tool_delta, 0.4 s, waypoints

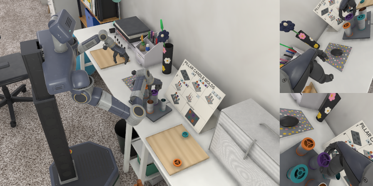R 80 1210 1438, 6 100 -5, 64 0 77, 49, tips 15 13 124, 24 78 126, 6 77 125, -10 42 56, -22 42 51. L -155 1161 1721, 0 100 -1, -100 0 8, 55, tips 15 -12 125, 24 -82 125, 6 -81 125, -10 -40 66, -22 -39 59. Base. Camera 1323, -1 65 76, 100 1 0

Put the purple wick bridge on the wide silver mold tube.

R497500504500509500486t501518498i499490499m500492499r500500500l501500500 L500499500500500500501t500500500i500499500m500500500r500500500l501499500 B500500500
